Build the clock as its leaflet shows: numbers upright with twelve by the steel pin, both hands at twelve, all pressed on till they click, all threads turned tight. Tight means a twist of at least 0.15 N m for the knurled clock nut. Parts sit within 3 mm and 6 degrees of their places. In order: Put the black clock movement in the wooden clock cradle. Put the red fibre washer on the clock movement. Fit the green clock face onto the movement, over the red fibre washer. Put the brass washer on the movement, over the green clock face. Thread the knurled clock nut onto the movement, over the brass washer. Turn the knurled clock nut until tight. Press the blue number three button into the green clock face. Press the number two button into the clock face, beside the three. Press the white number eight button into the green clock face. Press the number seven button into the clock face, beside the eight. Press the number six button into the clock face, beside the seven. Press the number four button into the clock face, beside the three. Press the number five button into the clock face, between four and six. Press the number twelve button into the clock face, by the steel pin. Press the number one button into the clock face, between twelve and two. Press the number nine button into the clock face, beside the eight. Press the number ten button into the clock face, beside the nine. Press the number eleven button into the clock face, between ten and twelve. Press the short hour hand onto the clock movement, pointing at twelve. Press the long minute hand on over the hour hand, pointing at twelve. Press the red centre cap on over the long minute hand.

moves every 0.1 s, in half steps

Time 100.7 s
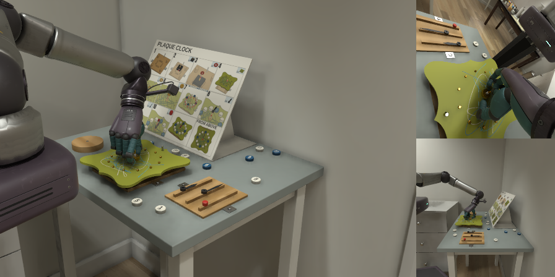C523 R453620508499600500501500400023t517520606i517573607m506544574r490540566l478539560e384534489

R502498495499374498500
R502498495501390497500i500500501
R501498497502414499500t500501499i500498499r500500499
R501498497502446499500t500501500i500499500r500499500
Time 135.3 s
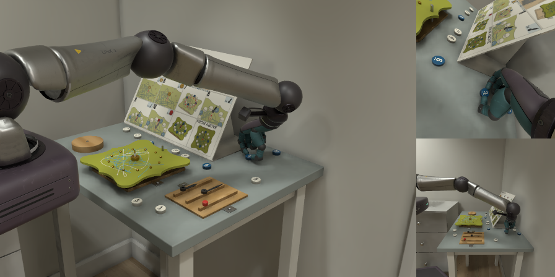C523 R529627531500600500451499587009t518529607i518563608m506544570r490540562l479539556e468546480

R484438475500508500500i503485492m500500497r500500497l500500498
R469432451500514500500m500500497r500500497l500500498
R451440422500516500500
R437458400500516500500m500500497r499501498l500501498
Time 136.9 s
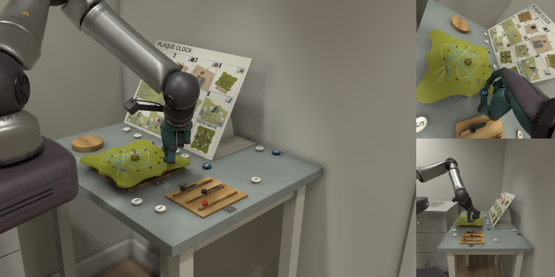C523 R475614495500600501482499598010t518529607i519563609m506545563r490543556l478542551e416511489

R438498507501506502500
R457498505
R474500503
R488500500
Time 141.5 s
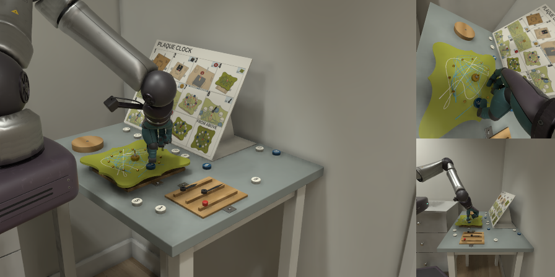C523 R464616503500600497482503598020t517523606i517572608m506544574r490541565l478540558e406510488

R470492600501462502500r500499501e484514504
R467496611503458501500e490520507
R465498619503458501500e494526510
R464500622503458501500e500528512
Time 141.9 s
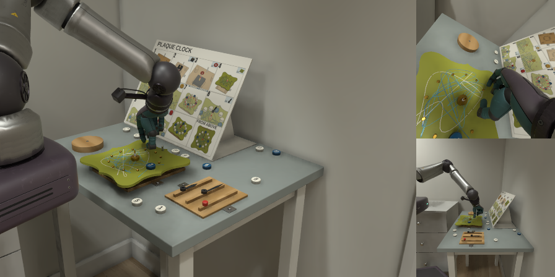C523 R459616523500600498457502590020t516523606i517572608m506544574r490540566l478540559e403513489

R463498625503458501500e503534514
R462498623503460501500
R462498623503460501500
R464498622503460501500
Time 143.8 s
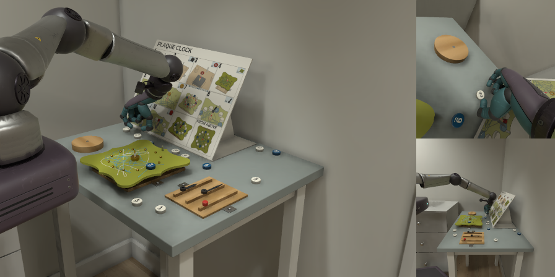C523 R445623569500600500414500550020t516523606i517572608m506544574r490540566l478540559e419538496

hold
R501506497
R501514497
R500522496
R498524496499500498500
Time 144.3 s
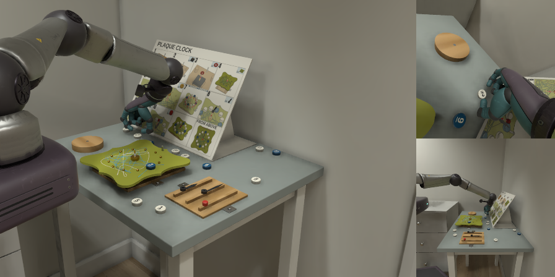C523 R445626569500600500414500550020t516523606i517572608m506544574r490540566l478540559e419539496

R498524496
R499520498t501505500i500495500
R501512497
Ri501495500
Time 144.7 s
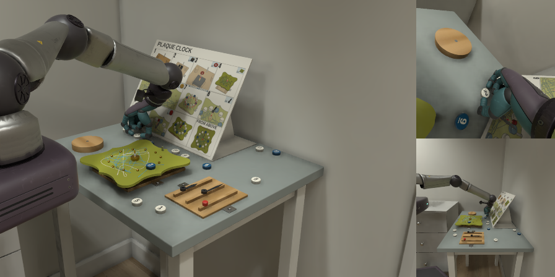C523 R445629569501600499414501550015t517526606i517568608m506544574r490540566l478540559e419541497

Ri501495500
Rt500501500i500495500
Rt500502500i500495500
Rt500500499i500498499
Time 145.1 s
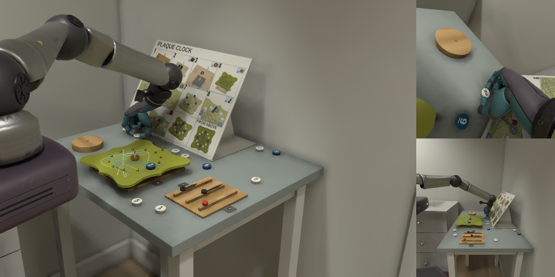C523 R445629569501600500414501550011t517528607i518563609m506544574r490540566l478540559e419541497

R501498497500502500500t500503498i501496497m500500498r500500498l501500499
Rt501507497i502493496m500500497r500500497l501500497
Rt501508497i502492496m500500497
R499492498t501510496i502489495m500500497r500500497l501500498
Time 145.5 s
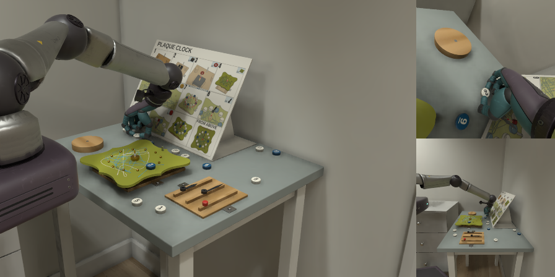C523 R445629569501600499414501551010t518529606i519563608m506544571r490540563l479540557e419541497

R501484497t501511495i502488494m500500497r500500497l501500498
R502468495501498502500t501513494i502485493m500500497r500500497l500500498
R503452489501494502500m500500497r500500497l500500498
R508438473500488500500t502513494m500500497r500500497l500500498
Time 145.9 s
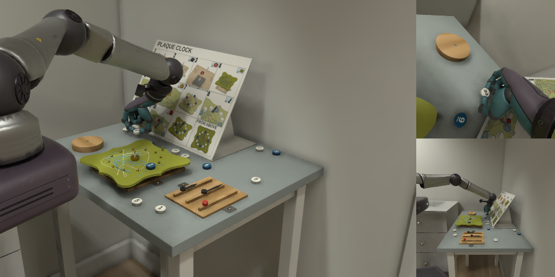C523 R445624568500600500413500550009t517530607i518563608m506544567r491540560l479540554e419539496

R519432447500482500500
R530440418500478500500m500500497r499501498l500501498
R539458392500476500500e485456492
R543476379500476500500
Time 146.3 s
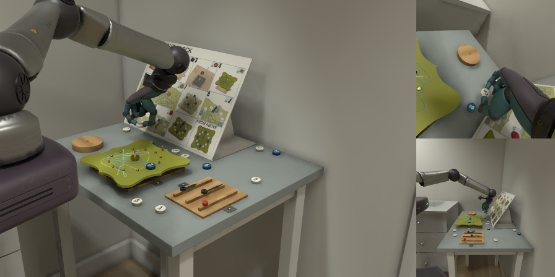C523 R450615555500600500408500539009t517529607i518563608m506544564r490541557l479541552e416530495

R547488372499476498500m500501499r500501499l500501499
R547496369497478499500
R546498368498478501500
R546500368498480501500t502514493r500502499
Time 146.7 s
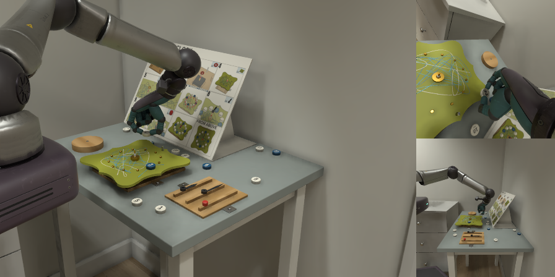C523 R458614534501600500404501527010t517529607i518563608m506545563r490541556l478542551e415525494

R547498372498480501500
R544498380497480499500
R539500392497482499500
R532500408498484501500
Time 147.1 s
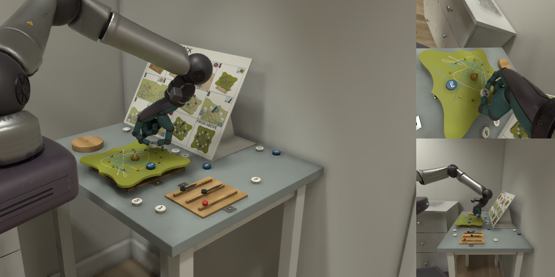C523 R465614515501600500401501516010t517529607i518563608m506545563r490543556l478542551e417522493

R527500424500488500500e512504500
R522498440500490500500
R516498457
R510498472498496501500
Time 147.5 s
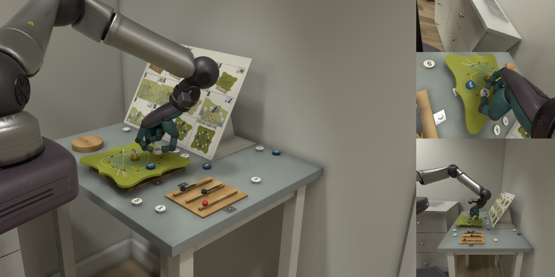C523 R468614506501600500401501511010t517529607i518563608m506545563r490543556l478542551e419522493

hold
hold
R501500497
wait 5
R501504497501502497500
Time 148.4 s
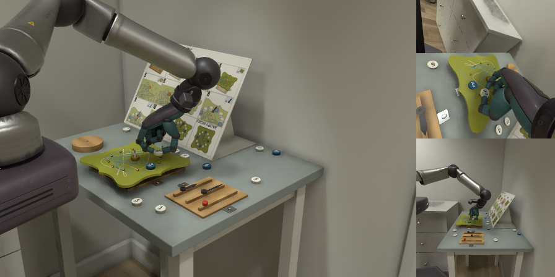C523 R469614505501600499401501510010t517529607i518563608m506545563r490543556l478542551e420523493

R501510497499504494500
R501516497498508492500
R503520496495510491500
R503520496496510493500
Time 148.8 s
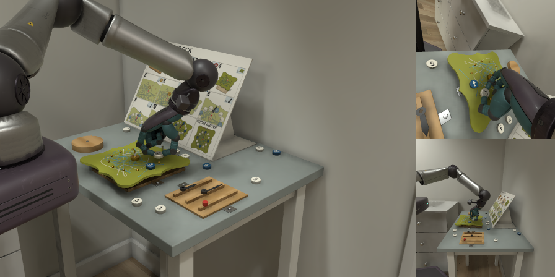C523 R469616505504600498401505514010t517529607i518563608m506545563r490543556l478542551e418523494

R503520496
R501518497
R501518497
R501516497
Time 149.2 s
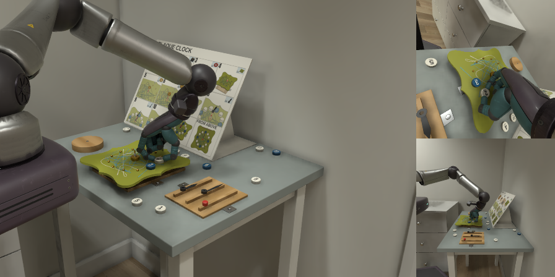C523 R469620505506600497402506517009t517530607i518563608m506545563r490543556l478542551e418525494

R501514497
R501512497
hold
R501510497
hold
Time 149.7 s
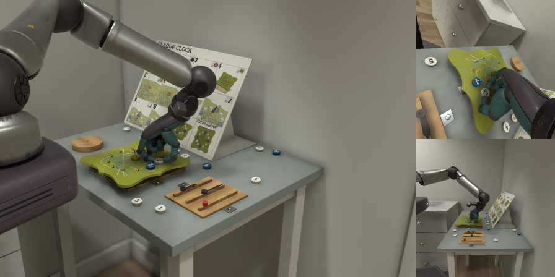C523 R469621505506600497402506517010t517530606i518563608m506545563r490543556l478542551e418526494

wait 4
R501504497
R501500497t502510495i502489495
R501498497t501504499i501496499
Rt500499500i500501500
Rt499496501i499503500
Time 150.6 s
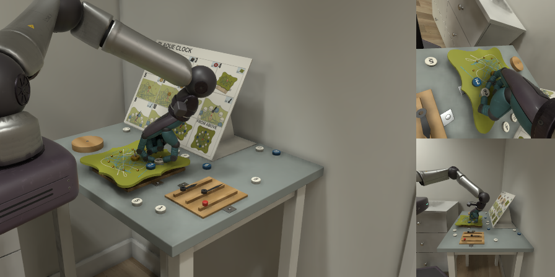C523 R469620505506600497402506517011t517529607i518564608m506545563r490543556l478542551e418526494

Rt499494501i499505500
Rt499493500i499507500m500499505r500498504l500500503
Rt500497499m500498507r500499504l500499503
Ri500502499m500498507r500498507l501498506
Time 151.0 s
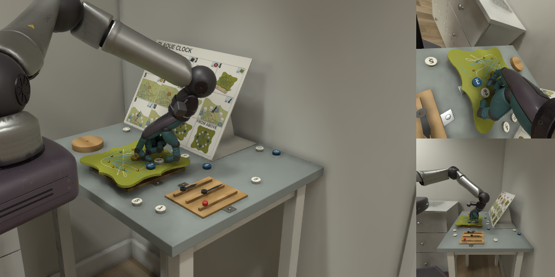C523 R469620505506600497402506517020t517522607i517571608m506543569r490542560l478541554e418526494

Rm500500506l500499503
R501490497r500500503l500500503
R504480498502502499500t500499500i500501500m500501503r500500502l500500502
R520468496502508499500r500500502
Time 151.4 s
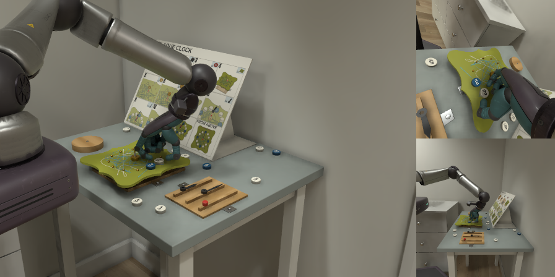C523 R469619505506600497402507517020t517522606i517571607m506543573r490541564l478540558e418525494

R539464492502516499500
R565470490501526502500r500500501l501500501
R584478486502534504500e571504496
R603488485504538503500l500499501
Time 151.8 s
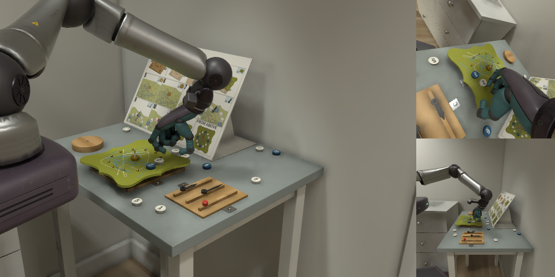C523 R480614503505600497405506532021t517522606i517572607m506544574r490541566l479540559e425523493

R617494482504540503500
R626498481504540503500
R630498479504540503500
R630498479504540503500
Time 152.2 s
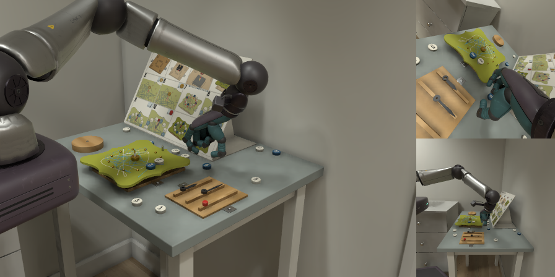C523 R501614501503600498415503553021t517522606i517572607m506544574r490541566l478539560e443526490

R628500480503540501500
R622504481503540501500
R610508484504538500500
R593516486504536500500
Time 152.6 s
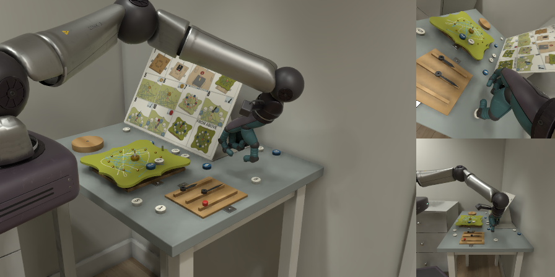C523 R521615498501600499429502570021t517522606i517572607m506544574r490541566l478539560e460529484

R574524489503532501500
R553532492503526501500
R536536494503520501500
R520532496502514499500
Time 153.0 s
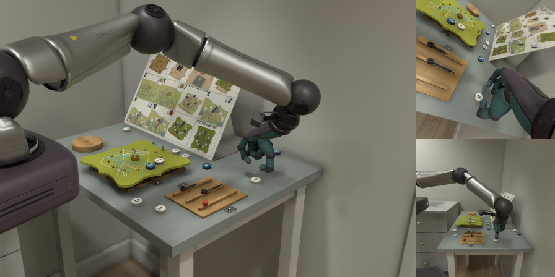C523 R530620497500600500440500580021t517522606i517572607m506544574r490541566l478539560e468534479

R510526497502510499500
hold
hold
hold
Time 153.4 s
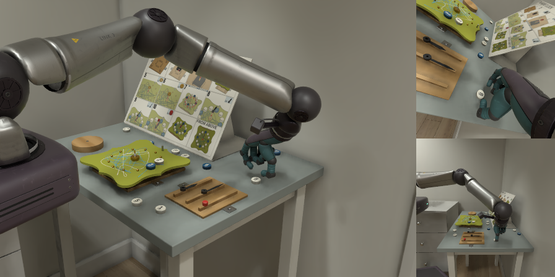C523 R531623497500600500443500582021t517522606i517572607m506544574r490541566l478539560e470536478

hold
hold
hold
R498498501
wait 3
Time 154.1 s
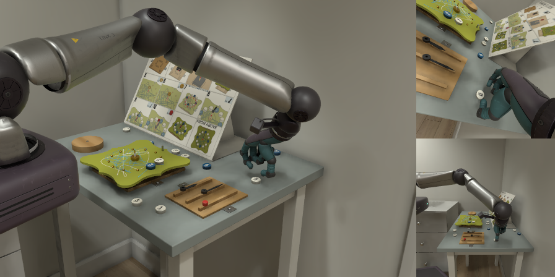C523 R531623497500600500443500582021t517522606i517572607m506544574r490541566l478539560e469535478

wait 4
R499506498
R499516498
R499524498
R498528496e503524501
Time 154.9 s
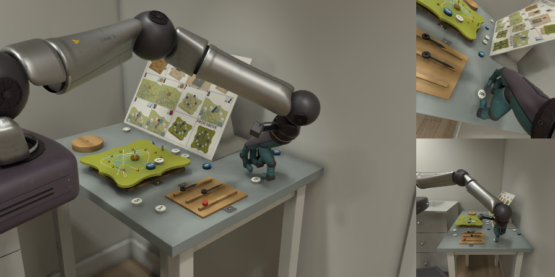C523 R531625497500600500443500582021t517522606i517572607m506544574r490541566l478539560e470537478

R496526497
R497520499t500505500i500496500
R498510501500502500500
R499504498i500495500
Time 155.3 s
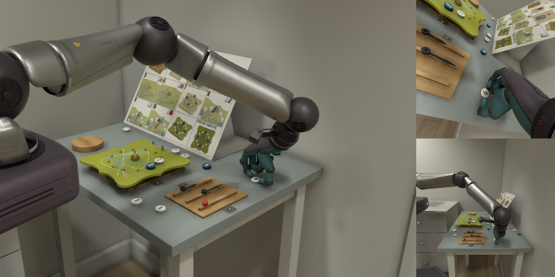C523 R530629497500600500443500582015t517526606i517568607m506544574r490541566l478539560e470540479

Ri501496501
Rt501502500i501496501
Rt501502500i501495500
Rt500503500i500495500
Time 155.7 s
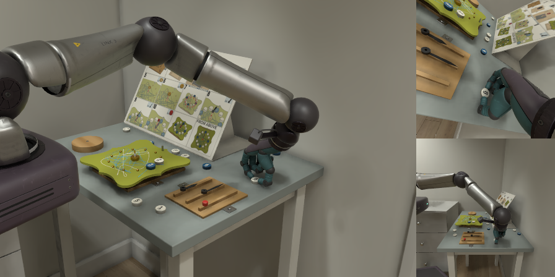C523 R530629497500600500444500583011t518528607i518563608m506544574r490541566l478539560e470540479

Rt500500499i500498499
Rt500504498i500496497m500500498r500500499l501501499
R499494498t501508496i502492495m500500497r500500497l501500497
R499484498t501513495i502488494m500500497l501500497
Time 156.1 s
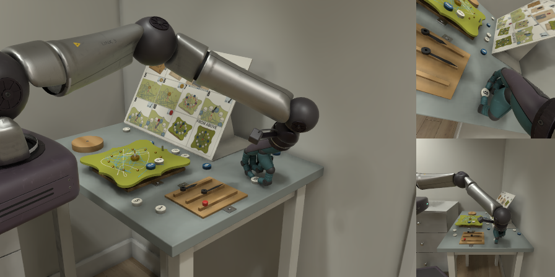C523 R530629497500600500444500583010t517529606i518563607m506544572r490541564l479539558e470540479

R497468499m500500497r500500497l501500497
R493448499t501514494i502486493m500500497r500500497l501500498
R477432503i503486493m500500497l500500498
R449420507t502514493m500500497r500500497l500500498
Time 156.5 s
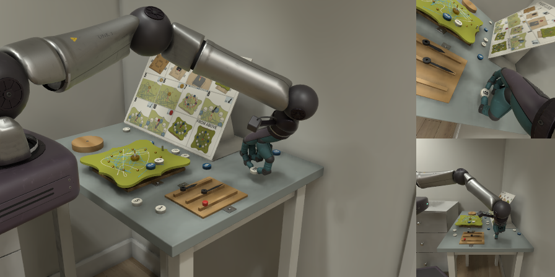C523 R529620497500600500444500583009t516529607i518562608m507544568r490540561l479539555e468535479

R416428514
R389446517m500500497r500501497l500501498
R371470522e389450542
R362486523m500500497l500501498
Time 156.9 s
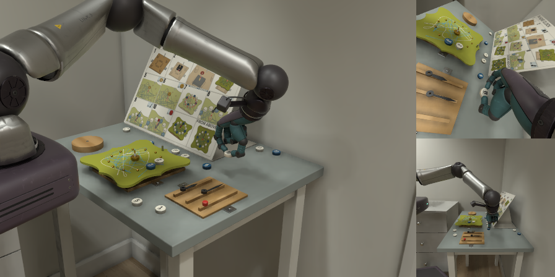C523 R511612501501600500444500583009t516530607i519563608m507544565r491541557l479540552e453524486

R359496522m500501498r499501499
R359498522
R359500522
R359500522t503514493r500501499l500501499e381466508
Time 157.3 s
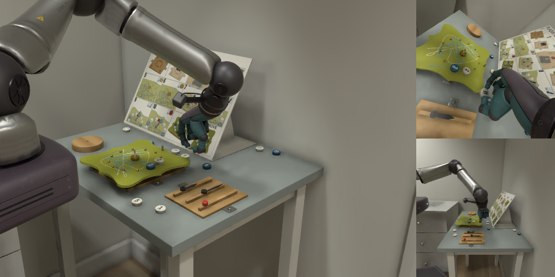C523 R487612505501600500444500583009t516530607i519563608m507545563r490542557l478541551e433516490

R359500522e379468500
R359498522e380468493
R361498521e384466483
R365498519e387468477
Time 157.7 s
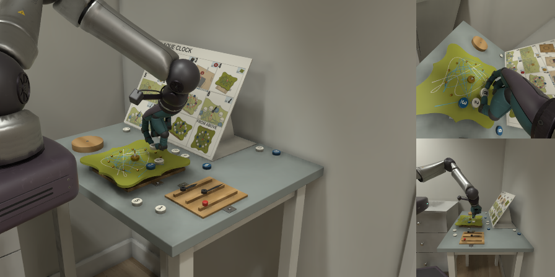C523 R464612509501600500444500583009t517530607i519563608m507545563r490543556l478542551e413511489

R374500519
R384500517
R401502515
R417506511
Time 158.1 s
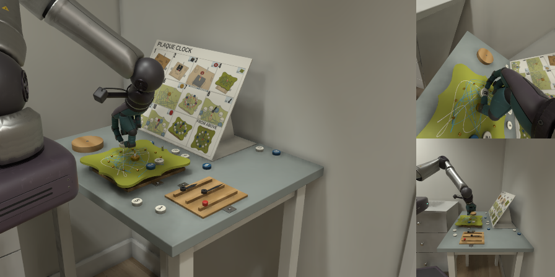C523 R445612512500600500444500583009t517530607i519563608m507545563r490543556l478542551e397506484

R439508508
R459510504
R476508502
hold
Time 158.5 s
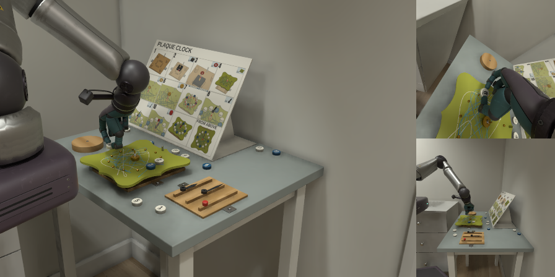C523 R438614513500600500444500583009t517530607i519563608m507545563r490543556l478542551e391505482

hold
hold
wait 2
Rt504514492i501486493
R503500496
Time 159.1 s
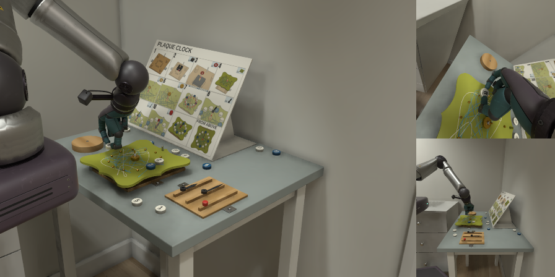C523 R438614513500600500444500583009t517530607i519563608m507545563r490543556l478542551e391505482

Re496508502
hold
hold
hold
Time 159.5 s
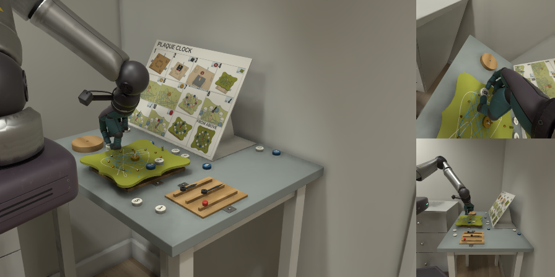C523 R438614513500600500444500583009t520530607i518563609m507545563r490543556l478542551e391506482

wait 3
R501502497499496498500
R502508499498492496500t500514493
R500516500494490494500
R500520500494488494500
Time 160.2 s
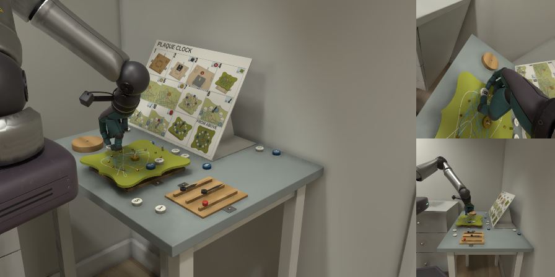C523 R438615513502600499441502581009t519530607i518563609m507545563r490543556l478542551e390507483

R500520500496490493500
R502516499498492496500
R501516497
R501516497
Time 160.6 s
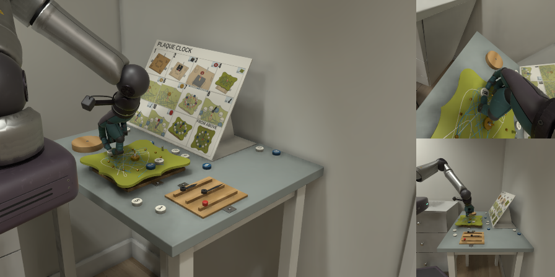C523 R438619513505600497437505578009t518530607i518563609m507545563r490543556l478542551e390510484

R501516497
R501516497
hold
hold
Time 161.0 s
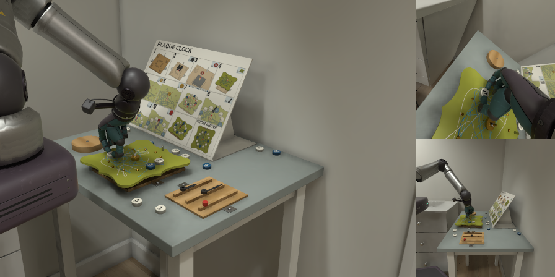C523 R438620513504600497437505577009t518530606i518563608m507545563r490543556l478542551e391511485

R502510499499500498500
hold
hold
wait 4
R501510497500502500500
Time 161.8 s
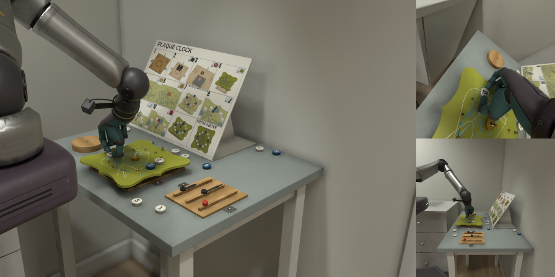C523 R438620513505600497437506577010t518530606i518563608m507545563r490543556l478542551e390511484

R501510497500506500500
R501510497500508500500
R502510499500510500500
R501510497500510500500
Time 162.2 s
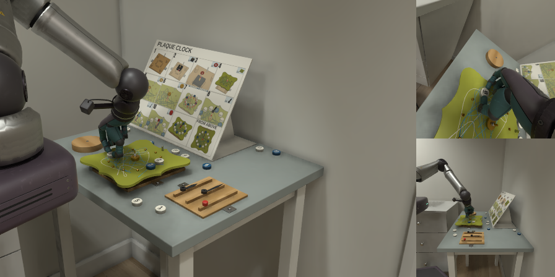C523 R438620513505600497440505580009t518530606i518563608m507545563r490543556l478542551e390510484

R502510499500508500500
hold
hold
hold
Rt501513494
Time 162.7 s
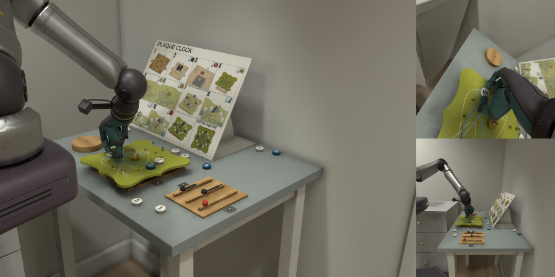C523 R438620513504600497443505582009t517530606i518563608m507545563r490543556l478542551e390510484

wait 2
R502508499499504498500
R502508499499508498500
R502508499500512500500e489508501
R502508499500514500500
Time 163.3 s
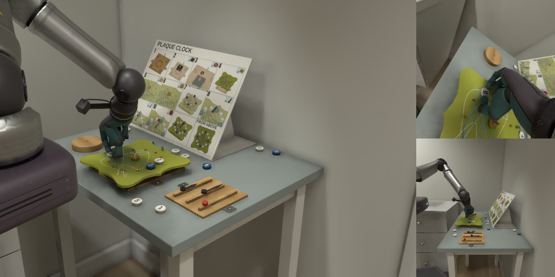C523 R438620513505600496446506584009t517530606i518563608m507545563r490543556l478542551e389510484

R502508499500512500500
R502508499500510500500
hold
hold
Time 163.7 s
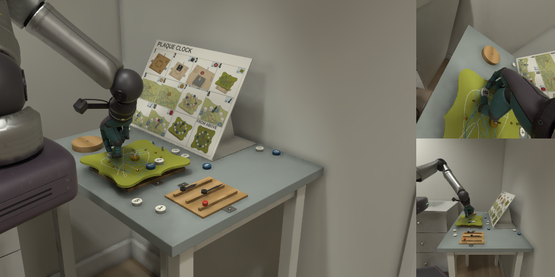C523 R438620513504600496451506587009t517530606i518563608m507545563r490543556l478542551e388510483

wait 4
R502504499
R501500497t501510496i502489496
R501498497t501503499i501496499
Rt500499500i500501500
